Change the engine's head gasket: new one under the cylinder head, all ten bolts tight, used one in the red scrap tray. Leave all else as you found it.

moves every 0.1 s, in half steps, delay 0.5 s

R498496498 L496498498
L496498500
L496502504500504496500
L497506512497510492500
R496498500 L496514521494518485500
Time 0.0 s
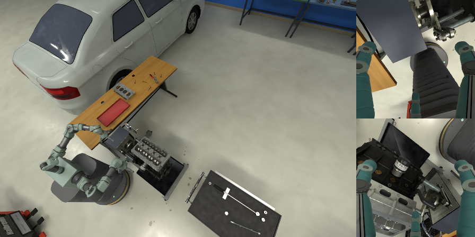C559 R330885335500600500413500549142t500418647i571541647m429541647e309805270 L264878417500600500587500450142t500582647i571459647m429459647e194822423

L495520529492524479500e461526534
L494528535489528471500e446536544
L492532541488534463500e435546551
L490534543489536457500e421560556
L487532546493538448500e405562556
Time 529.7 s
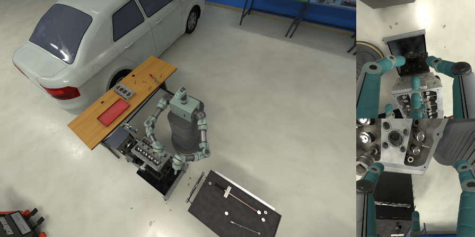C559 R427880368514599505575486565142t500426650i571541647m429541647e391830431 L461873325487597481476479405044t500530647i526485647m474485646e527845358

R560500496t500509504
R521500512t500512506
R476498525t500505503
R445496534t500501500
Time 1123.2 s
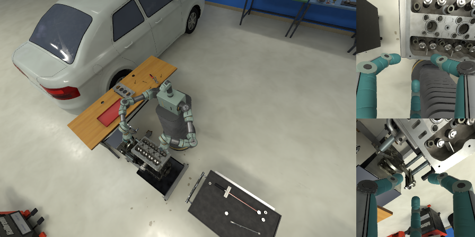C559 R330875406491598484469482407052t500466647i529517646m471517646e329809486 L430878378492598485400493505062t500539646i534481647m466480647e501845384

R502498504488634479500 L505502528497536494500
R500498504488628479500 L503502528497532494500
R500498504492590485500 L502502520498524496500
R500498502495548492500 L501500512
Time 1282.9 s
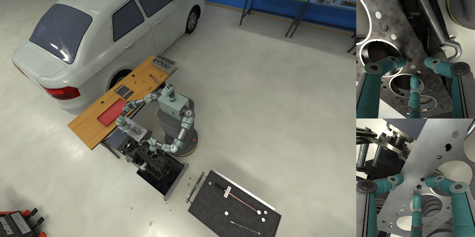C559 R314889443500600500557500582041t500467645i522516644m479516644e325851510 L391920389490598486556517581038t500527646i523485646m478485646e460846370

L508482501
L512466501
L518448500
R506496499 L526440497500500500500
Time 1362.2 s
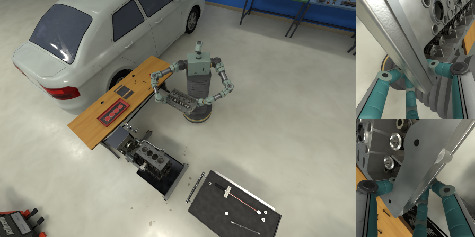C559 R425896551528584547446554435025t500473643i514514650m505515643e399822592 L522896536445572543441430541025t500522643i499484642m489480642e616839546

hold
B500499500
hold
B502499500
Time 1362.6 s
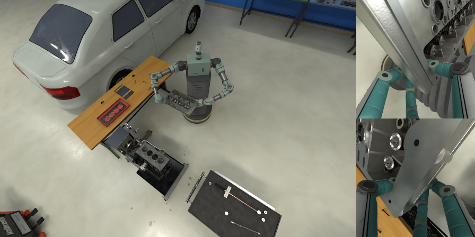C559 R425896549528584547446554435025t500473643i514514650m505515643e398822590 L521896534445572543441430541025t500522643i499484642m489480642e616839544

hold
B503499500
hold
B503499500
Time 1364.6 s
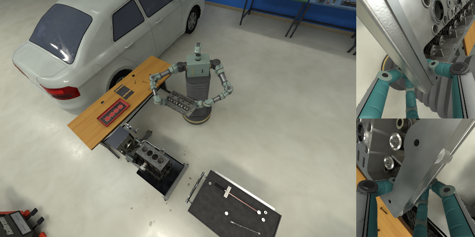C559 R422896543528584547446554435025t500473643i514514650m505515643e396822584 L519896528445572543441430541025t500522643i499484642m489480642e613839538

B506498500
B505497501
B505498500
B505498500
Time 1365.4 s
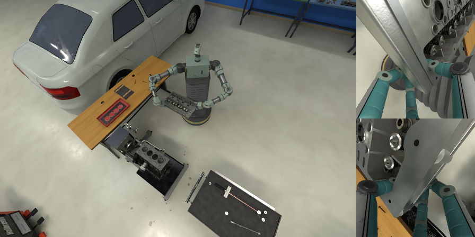C559 R421896539528584547446554435025t500473643i514514650m505515643e394822580 L518896524445572543441430541025t500522643i499484642m489480642e612839534

B505498501
B504499500
B504499500
B504498500
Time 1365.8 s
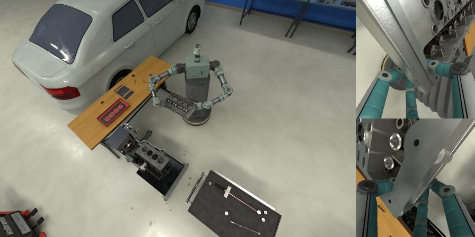C559 R420896537528584547446554435025t500473643i514514650m505515643e394822578 L517896522445572543441430541025t500522643i499484642m489480642e611839532

hold
B503499500
B503499500
hold
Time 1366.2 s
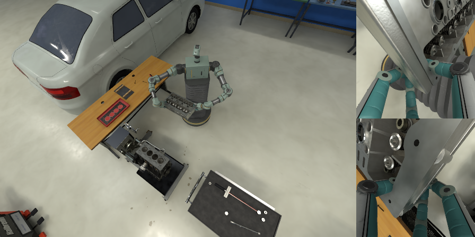C559 R419896535528584547446554435025t500473643i514514650m505515643e393822576 L516896520445572543441430541025t500522643i499484642m489480642e611839531

B502499500
hold
B502499500
hold
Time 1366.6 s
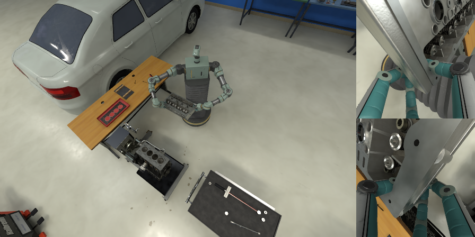C559 R419896534528584547446554435025t500473643i514514650m505515643e392822574 L515896518445572543441430541025t500522643i499484642m489480642e610839529

hold
B501500500
B508497500
B518493501
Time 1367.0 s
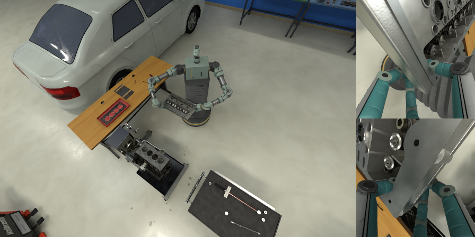C559 R419896533528584547446554435025t500473643i514514650m505515643e392822573 L515896518445572543441430541025t500522643i499484642m489480642e610839528

B526490501
B525490501
B517494500
hold
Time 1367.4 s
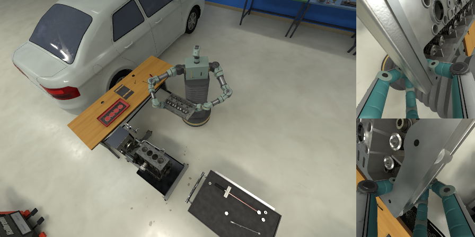C559 R418896532528584547446554435025t500473643i514514650m505515643e392822572 L515896517445572543441430541025t500522643i499484642m489480642e609839527

B501500500
Ri456468454m523468467 B500499501
R508450515506500495500 B501498502
B503498501
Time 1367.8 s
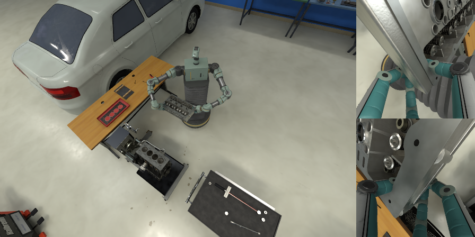C559 R416896524527584547446554435025t500473643i514514650m505515643e389823564 L512896509445572543441430541025t500522643i499484642m489480642e606839520

R492470483 B505498500
B507497499
B509497499
B509497500
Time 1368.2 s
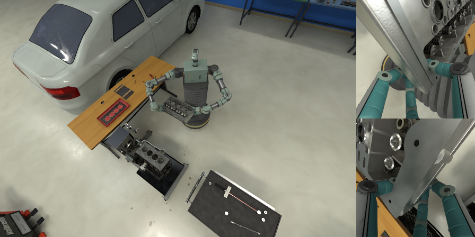C559 R415895523527584546446553435026t500473643i514514650m505516643e388822563 L512895508445572542441430541025t500522643i499484642m489480642e607839518

B509498500
B508497500
B509497500
B510496501
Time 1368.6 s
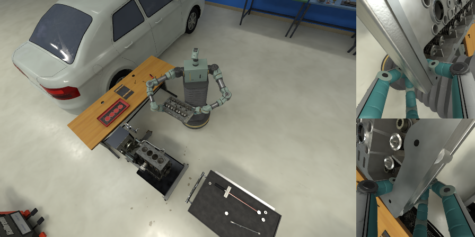C559 R414897520528583548447555436026t500473643i514514650m505516643e388823560 L511896505445572543441430540025t500522643i499484642m490480642e605839516

B511496501
B511495500
B511495500
B511496500
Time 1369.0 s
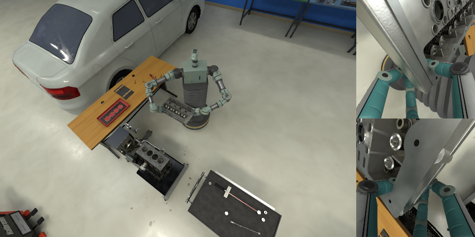C559 R413896517528584547446554435026t500473643i514514650m505516643e386822557 L510896502445572543441430541025t500522643i499484642m489480642e604839513

B511496501
B511496500
B511496501
B510496500
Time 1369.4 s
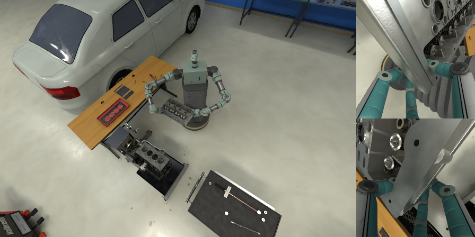C559 R411897511528584548447554435026t500473643i514514650m505516643e384822552 L508896497445572543441430541025t500522643i499484642m490480642e602839508

B509496500
B509496500
B509497501
B508497501
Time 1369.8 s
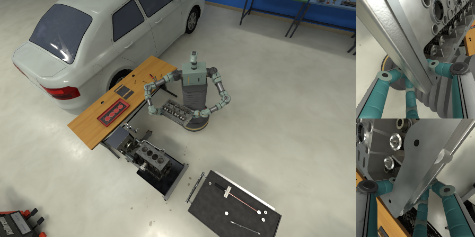C559 R410896508528584547447554435026t500473643i514514650m505516643e383822548 L507896494445572543441430541025t500522643i499484642m489480642e601839505

B507498500
B506498500
B505498500
B504498500
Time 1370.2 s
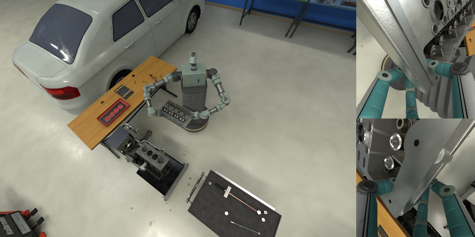C559 R408896504528584547447554435026t500473643i514514650m505516643e382822544 L505896489445572543441430540025t500522643i499484642m490480642e599839501

hold
B502499500
hold
hold
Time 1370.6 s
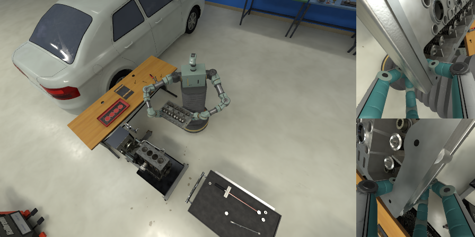C559 R407896501527584547447554435026t500473643i514514650m505516643e381822541 L504896487445572542441430541025t500522643i499484642m490480642e599839498

hold
hold
B501500500
B502500500
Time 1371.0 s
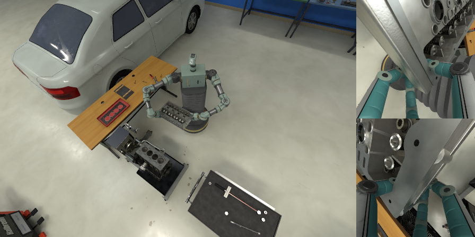C559 R407896500527584547447554435026t500473643i514514650m505516643e380822540 L503896485445572542441430540025t500522643i499484642m490480642e598839497

B502499500
B502499500
B503499500
B504499500
B504498500
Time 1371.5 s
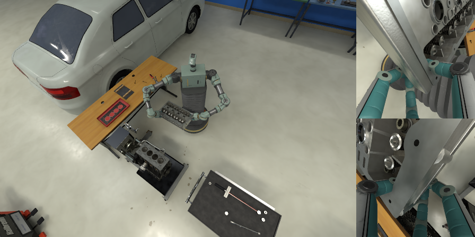C559 R407896499527584547447554435026t500473643i514514650m505516643e380822540 L504896485445572542441430541025t500522643i499484642m490480642e598839496

B503498500
B503499500
B504499500
B505498500
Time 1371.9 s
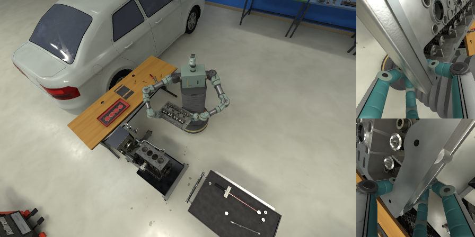C559 R406896498527584547447554435026t500473643i514514650m505516643e380822539 L503896484445572542441430540025t500522643i499484642m490480642e598839496

B505498501
B505498501
B505498500
B505498500
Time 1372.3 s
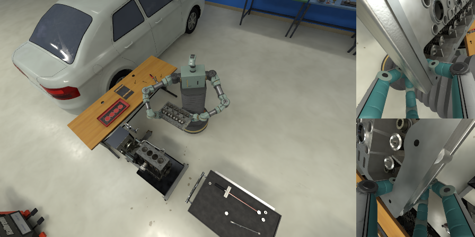C559 R406896497527584547447554435026t500473643i514514650m505516643e379822537 L502896483445572542441430540025t500522643i499484642m490480642e597839494

B505498500
B505498500
B505498500
B506498500
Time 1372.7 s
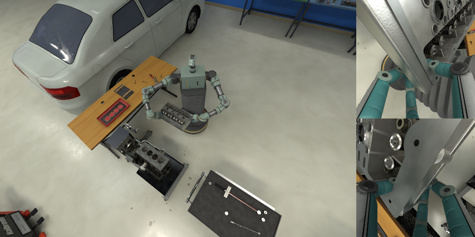C559 R405896494527584548447554435026t500473643i514514650m505516643e378822535 L502896480445572542441430540025t500522643i499484642m490480642e596839492

B506498500
B506498500
B505498501
B506498501
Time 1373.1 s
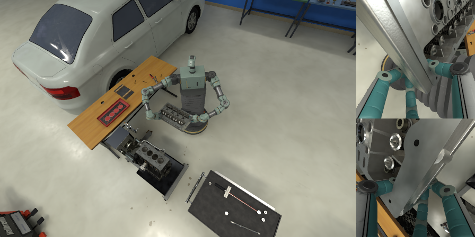C559 R404896493527584547447554435026t500473643i514514650m505516643e378822533 L501896479445572542441430540025t500522643i499484642m490480642e596839490

B506498500
B505498500
B505498500
B505498500
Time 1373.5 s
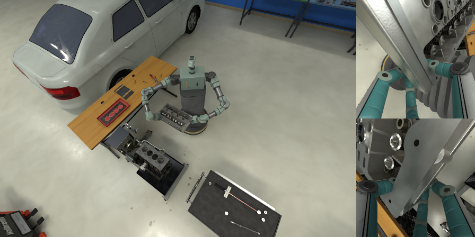C559 R404896490527584548447554435026t500473643i514514650m505516643e377822531 L500896476445572542441430540025t500522643i499484642m490480642e595839488

B505498500
B504498500
B505498500
B505498500
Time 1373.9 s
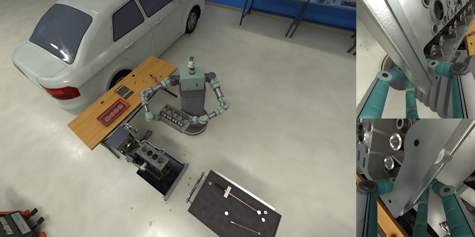C559 R403896488527584548447554435026t500473643i514514650m505516643e376822528 L500896474444572542441430540025t500522643i499484642m490480642e594839486

B504498500
B503499500
B503499500
B503499500
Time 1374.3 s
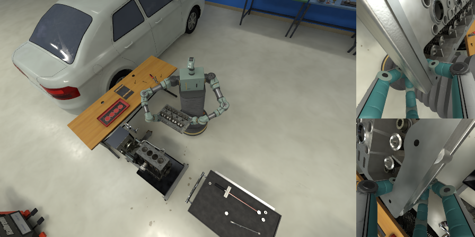C559 R402896486527584548447554435026t500473643i514514650m505516643e376822527 L499896472444572542441430540025t500522643i499484642m490480642e594839484

B503498500
B503499500
B503499501
hold
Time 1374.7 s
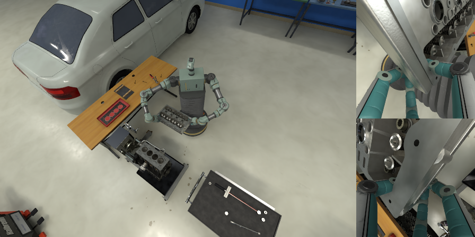C559 R402896485527584548447554435026t500473643i514514650m505516643e375822525 L498896470445572542441430540025t500522643i499484642m490480642e593839483

hold
B501500500
hold
hold
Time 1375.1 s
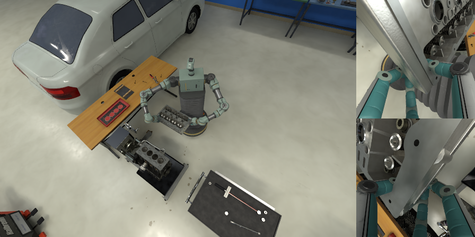C559 R401896483527584548447554435026t500473643i514514650m505516643e374822524 L498896469444572542441430540025t500522643i499484642m490480642e592839481

B505498500
B515494500
B527489501
B536486501
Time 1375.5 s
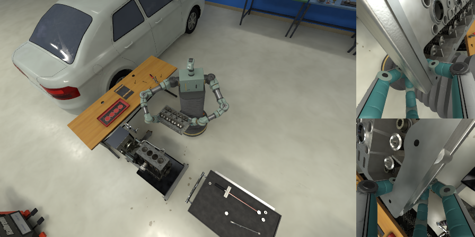C559 R401896483527584548447554435026t500473643i514514650m505516643e374822523 L498896469444572542441430540025t500522643i499484642m490480642e592839481

B543483501
B547482501
B547482502
B542484502
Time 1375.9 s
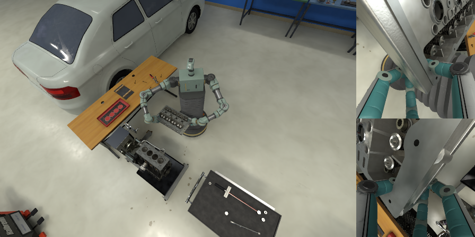C559 R400896480527584547447554435026t500473643i514514650m505515643e373823517 L497895466444572542441430541025t500522643i499484642m489480642e590839476

B534487501
B523491501
B511496500
hold
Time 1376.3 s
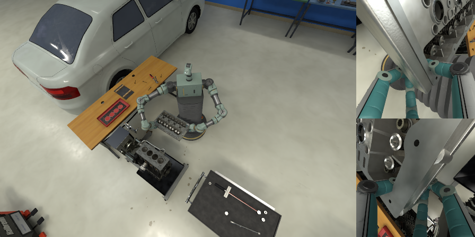C559 R393897461527583548447555435026t500473643i514514650m505516643e368823503 L490897447444572542440430540025t500522643i499484642m490480642e585839463

hold
hold
hold
hold
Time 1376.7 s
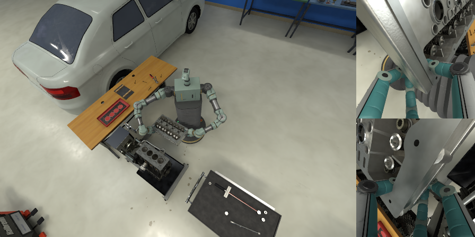C559 R389897448527584548448554434026t500473643i514514650m505516643e362822489 L486896435444572542440430540025t500522643i499484642m490480642e581839448

hold
hold
hold
hold
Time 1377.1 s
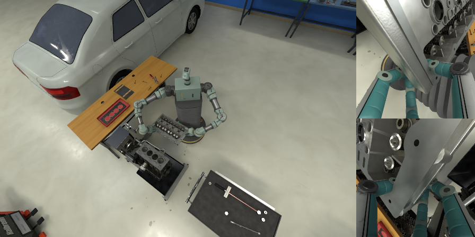C559 R390896450527584547447554434026t500473643i514514650m505516643e362822490 L487895437444572542441430540025t500522643i499484642m489480642e581839448

hold
hold
R502466500500500500500 L510474503500500500500
hold
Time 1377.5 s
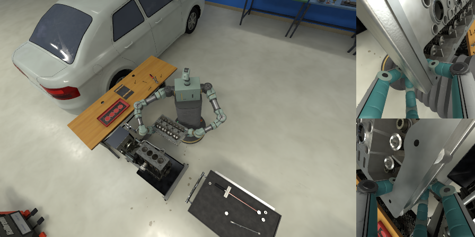C559 R389897448527584548448554435026t500473643i514514650m505516643e362822489 L486896435444572542440430540025t500522643i499484642m490480642e581839448

R502464500500500500500
R500456500 L508454499
R502448498 L508446497500496504500
R502448500 L508444497
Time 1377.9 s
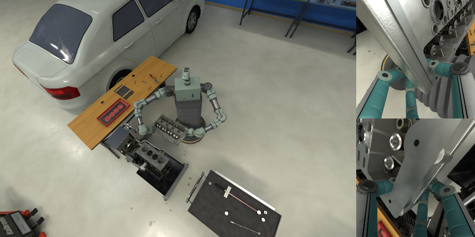C559 R390896449527584548447554434026t500473643i514514650m505516643e362822489 L486896436444572542440430540025t500522643i499484642m490480642e581839448

R502446500 L510444497
R502446498 L508442497
R502466502498500500500 L511476505500500500500
hold
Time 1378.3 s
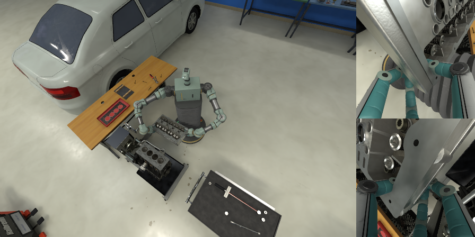C559 R390897449525586546447551433026t500473643i514514650m505516643e362822490 L487898437445573542440431542025t500522643i499484643m490479642e581840448

L510480503
R502464502500500500500
R502458500 L507450493
R504458500
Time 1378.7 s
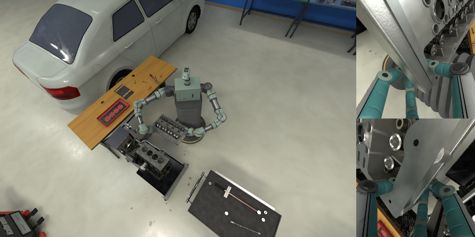C559 R390895449524586545446550432025t500473643i514513650m505515643e361821491 L487897437445573541441431542025t500522643i499484642m490480642e581839448

hold
hold
R502464502498500500500 L510474503500500500500
hold
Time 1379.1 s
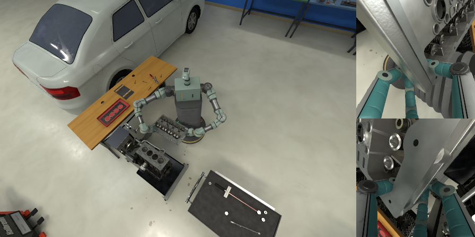C559 R390897450522588542445547431026t500473643i514513650m505515643e361822492 L487900438446573541441432543025t500522643i500484643m491479642e581841449

R502464502500500500500
R502464502500500500500 L508458499
R502460500500500500500
hold
